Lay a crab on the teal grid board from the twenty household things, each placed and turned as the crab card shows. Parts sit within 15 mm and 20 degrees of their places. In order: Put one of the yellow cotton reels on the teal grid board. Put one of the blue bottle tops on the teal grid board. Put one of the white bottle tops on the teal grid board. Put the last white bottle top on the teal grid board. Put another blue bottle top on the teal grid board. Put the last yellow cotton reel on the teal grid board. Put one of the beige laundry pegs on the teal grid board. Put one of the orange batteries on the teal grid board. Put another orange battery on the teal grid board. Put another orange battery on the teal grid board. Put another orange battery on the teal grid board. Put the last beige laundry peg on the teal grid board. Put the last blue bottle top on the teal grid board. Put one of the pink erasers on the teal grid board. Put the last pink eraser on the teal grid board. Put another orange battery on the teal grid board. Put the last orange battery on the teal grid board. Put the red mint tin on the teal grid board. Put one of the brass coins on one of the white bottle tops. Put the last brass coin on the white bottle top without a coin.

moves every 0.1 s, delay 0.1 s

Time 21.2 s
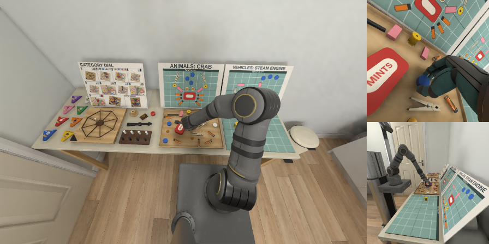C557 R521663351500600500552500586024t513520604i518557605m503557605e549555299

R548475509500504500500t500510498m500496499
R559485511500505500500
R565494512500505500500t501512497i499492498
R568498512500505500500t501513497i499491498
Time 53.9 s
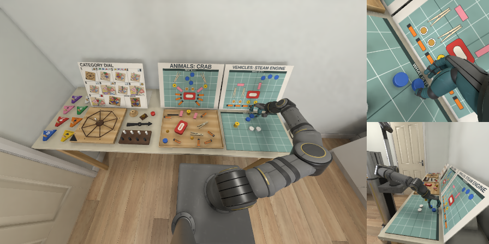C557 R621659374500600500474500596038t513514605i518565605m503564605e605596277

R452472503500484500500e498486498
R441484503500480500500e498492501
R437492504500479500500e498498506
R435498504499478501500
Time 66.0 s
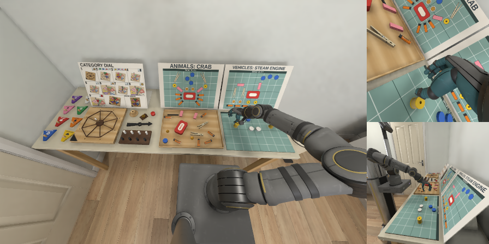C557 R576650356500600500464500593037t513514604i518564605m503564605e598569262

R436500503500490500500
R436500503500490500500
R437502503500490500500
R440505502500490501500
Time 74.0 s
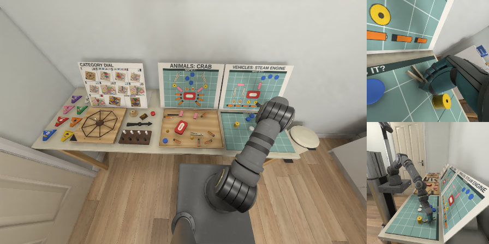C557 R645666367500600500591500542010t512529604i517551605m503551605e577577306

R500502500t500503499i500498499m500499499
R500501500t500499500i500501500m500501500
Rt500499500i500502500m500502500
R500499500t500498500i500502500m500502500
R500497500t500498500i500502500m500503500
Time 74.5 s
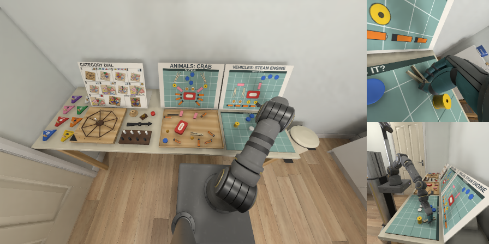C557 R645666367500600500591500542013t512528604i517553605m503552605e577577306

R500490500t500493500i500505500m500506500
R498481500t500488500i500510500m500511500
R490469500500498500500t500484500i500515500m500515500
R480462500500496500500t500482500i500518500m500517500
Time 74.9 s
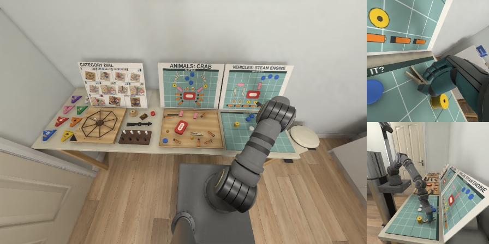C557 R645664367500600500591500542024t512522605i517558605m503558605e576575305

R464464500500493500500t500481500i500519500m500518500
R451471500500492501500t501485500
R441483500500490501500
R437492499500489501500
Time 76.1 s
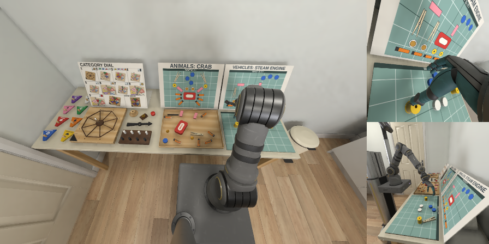C557 R588649366500600501571499571072t513497605i518582605m503581605e545551293

R435500499499488500500
R435500499500488501500
R435500499500489501500
R435500499500488501500
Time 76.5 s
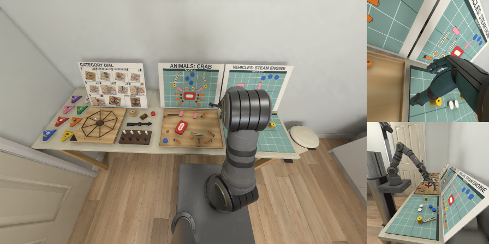C557 R565649366500600500560500580072t513497605i518582605m503581605e536549289

R435501499500488500500
R436500499500488500500
R435500499500489500500
R436500500500489500500
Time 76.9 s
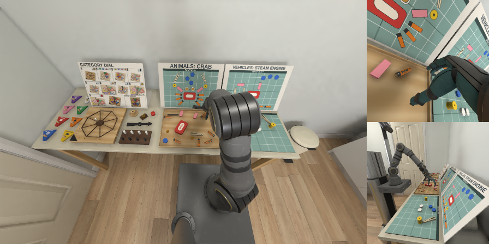C557 R541650366500600500547499588072t513497605i518582605m503581605e528548285

R435500500500488500500
R436500500499488501500e490504501
R435500499499488501500e490505502
R435500499500488501500e488506504
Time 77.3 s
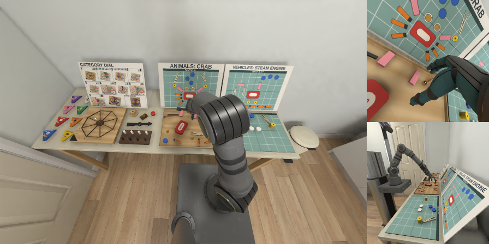C557 R518650366501600500534500594072t513497605i518582605m503581605e523550284

R435500499500488500500e484508504
R436500500500488500500
R437502500500489501500
R440504499500489501500
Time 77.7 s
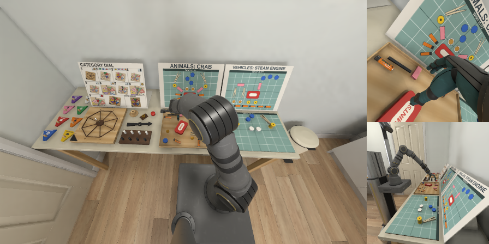C557 R495650366501600500520500598072t513497605i518582605m503581605e518552285

R452508499500491501500
R466512500500493500500
R482510500
hold
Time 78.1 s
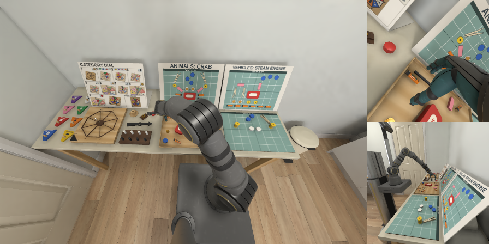C557 R477653365500600499509500600072t513496605i518582605m503581605e512557288

hold
R501499501
hold
hold
hold
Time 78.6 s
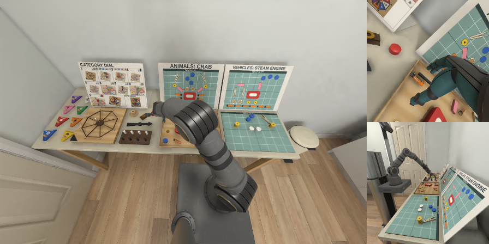C557 R474654365500600500508500600072t513496605i518582605m503581605e511559288

hold
R502499500
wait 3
R501510501500501501500
R501521501500503501500
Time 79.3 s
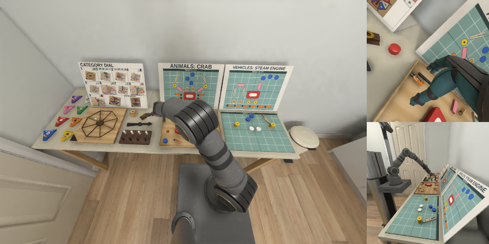C557 R475654365500600500508500600072t513496605i518582605m503581605e511559288

R501530501
R501530500
R501524500
R501517499
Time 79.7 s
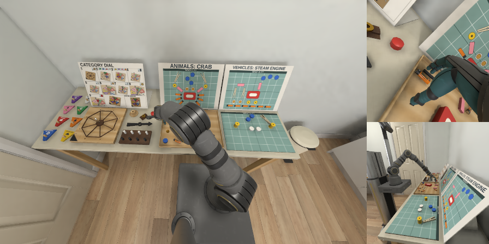C557 R475663366500600500511500599072t513497605i518582605m503581605e506563290

R500509497
R501505493
R500504491
R500503490i501497501
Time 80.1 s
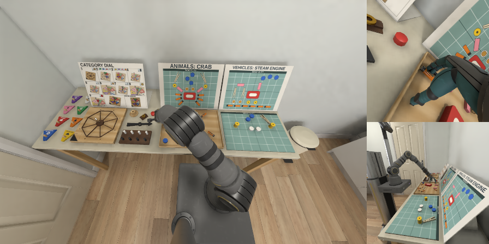C556 R474666365500600501510499599074t513496605i517585605m503581605e503565290

R500502489i500494501
R501499490
R501495493i500499500
R501491498
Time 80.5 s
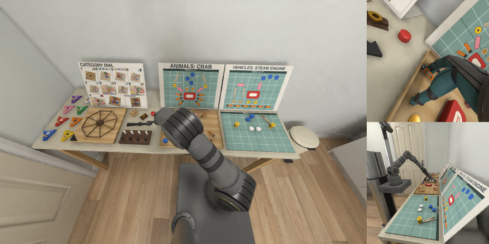C557 R474667361500600500510500599072t513497605i518581605m503581605e503564287

R501484505i500501500
R502479512
R503479519
R504483523
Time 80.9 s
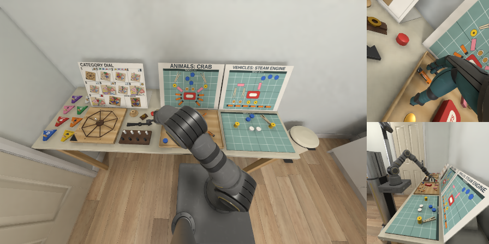C557 R474663362500600500510500599072t513497605i518582605m503581605e505562287

R504490518
hold
hold
hold
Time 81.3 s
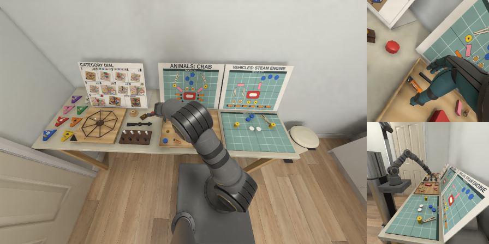C557 R475658368500600500510500599072t513497605i518582605m503581605e509562290

R500507500t500502500i500497500m501497500
R500514501t500508500i500492500m501491500
R500519501t500511500i500488500m500487500
R501519500t500511500i500488500m500488500
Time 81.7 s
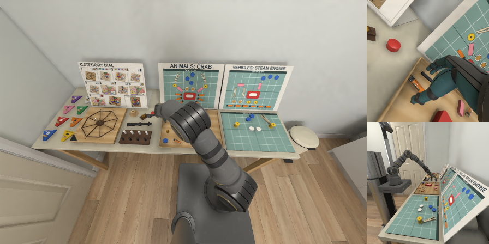C557 R475661368500600500511500599063t513501605i518576605m504576605e508563291

R501516499t499510500i500488500m500488500
R501511500t499510500i500488500m500488500
R501505501t500510500i500495500m500495500
R501502500t500509500i500494500m500495500
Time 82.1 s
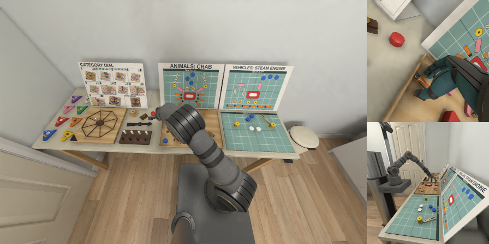C557 R475667368500600500510500599036t512513605i518562605m503561605e505566292

Rt500501500m500498500
Rt500505499i500492499m500495500
Rt500501499i500499500m500500501
Rt500507498i500497499m500499499
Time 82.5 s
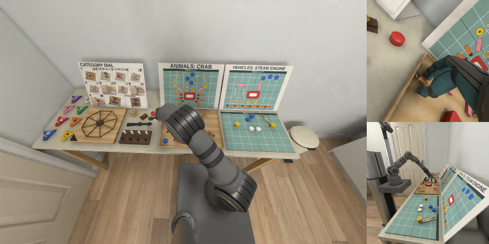C557 R475667368500600500510500599025t513519605i518556605m503557605e504567292

Rt500504500i500497500m500496500
Rm500495500
Rt500502501i500497501
Rt500503500i500496500m500495500
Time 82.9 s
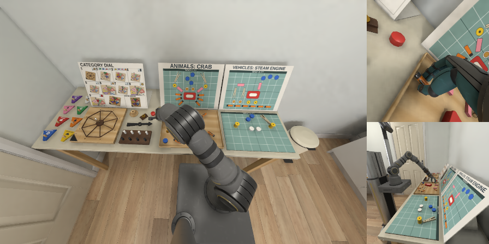C557 R475667368500600500510500599017t513524604i518553605m503554605e504567292

Rt500504500i500495500m500495500
Rt500504500i500494500m500495500
Rt500499500i500499500m500495500
Rt500501500i500498500m500499500
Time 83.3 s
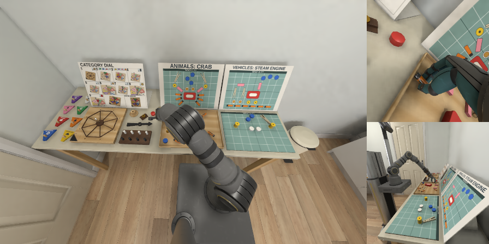C557 R475667368500600500510500599011t513525605i518550606m503549606e504567292

Rt501508498i500495498m500498499
R501498500t501514496i499492497m500498498
R502491500t501517495i499490496m500496498
R505481500m500495498
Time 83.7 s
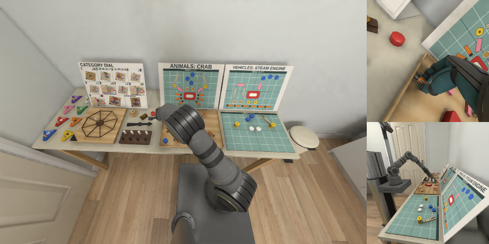C557 R475667368500600500510500599010t513526605i518549606m503548606e504567292

R517472498500501500500i499490496
R532469495500502500500t502515495m501494497
R549475492500503500500
R560484490500503500500
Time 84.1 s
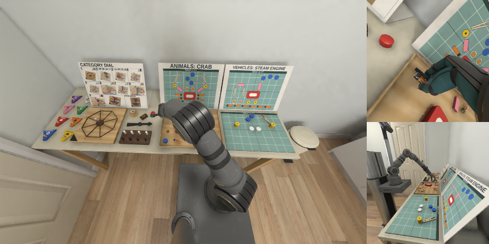C557 R482658367499600500512500599009t512527604i517548605m504548605e509560289

R566493488500503499500
R568498488500503499500e520484488
R568500487499503500500e516487489
R568500487499504500500e510490490
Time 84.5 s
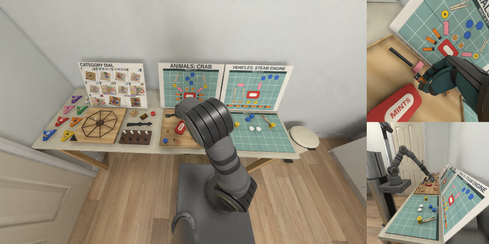C557 R505655363500600501515499599009t513527604i517548605m504548605e517552284

R568500487499504500500e497496487
R568501486500504499500e485503490
R567500486500503500500e481508494
R567499486500503500500e485509501
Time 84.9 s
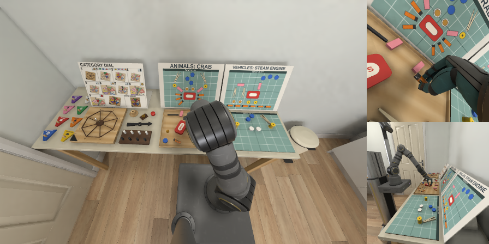C557 R529655358500600500519500598009t513527604i517548605m504548605e517551280

R568499486500504500500e494507509
R568499485500504499500e502506516
R568500485500504499500e508506521
R567500484500504499500e512506525
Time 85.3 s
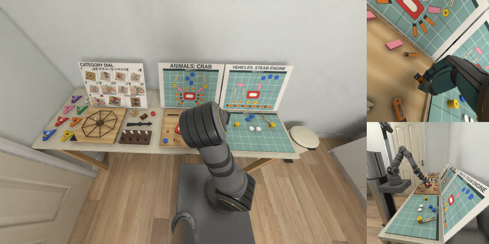C557 R552655353500600500523500597009t513527604i517548605m504548605e514553282

R567500483500504500500e517508528
R567500483500503500500e522508530
R567500483500503500500e527510530
R567500482499503499500e531511530
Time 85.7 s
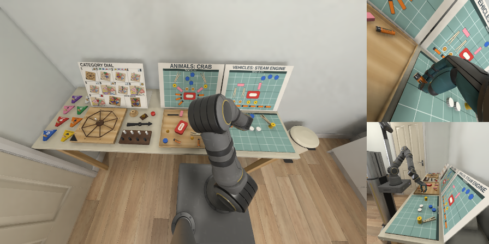C557 R576655347500600500527500596009t513527604i517548605m504548605e519556292

R566499481500504500500e534512529
R566499481500504500500e538514528
R566500481500504500500e542515525
R566500481500503499500e545517522
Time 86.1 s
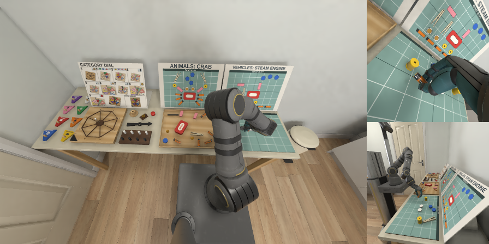C557 R600655340500600500532500595009t513527604i517548605m504548605e531560302

R565500480500503499500e547518518
R565500479500503499500e549520514
R564504480500504500500e550522510
R560509481500504500500e550525507
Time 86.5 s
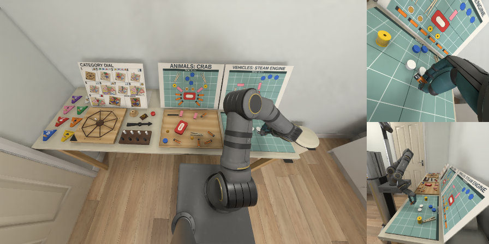C557 R623655333500600500535500594009t513527604i517548605m504548605e548566309

R547516485
R532519489m499495498
R516515495500501499500
hold
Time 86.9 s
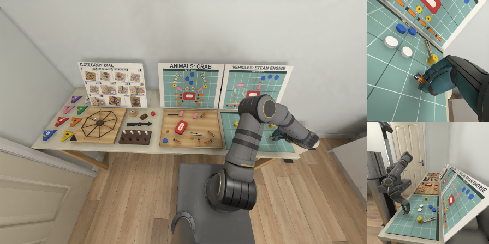C557 R638661328500600500537500593009t513527604i517548605m503548605e563574311

hold
hold
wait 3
R499499500
hold
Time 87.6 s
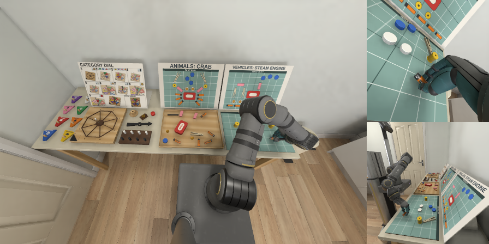C557 R639662328500600500538500592009t513527604i517548605m503548605e565576312

hold
hold
R500507501
R501513502500499500500t501516495m501496499
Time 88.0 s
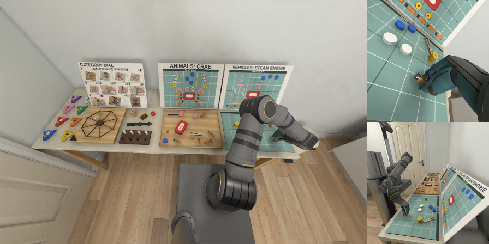C557 R639661328500600500538500592009t513527604i517548605m503548605e564576312

R501515502
R500511501
R500506500
hold
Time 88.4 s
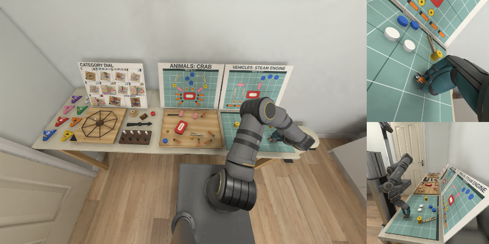C557 R639666328500600500537500593009t512527604i517548605m503549606e566578312

Rm500495497
hold
hold
Rt500508498i500495499m500497499
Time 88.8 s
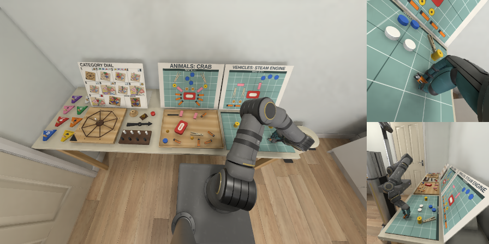C557 R639666328500600500537500593009t512527604i517548605m503548605e566578312

R500501500t500501500i500500501m500500501
R500500500t500499500i500501500m500501501
Rt500498500i500501499m500502500
Rt500498500i500502499m500502500
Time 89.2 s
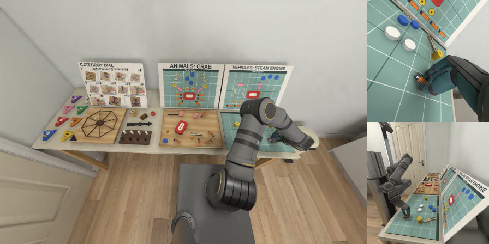C557 R639666328500600500537500593012t512525605i517550606m503549606e566578312

R500498501t500498500i500503500m500503500
R499490501t500494500i500507500m500508500
R498481501t501496500m501508499
R492470504500498500500t501498500i501505500m501505499e486484496
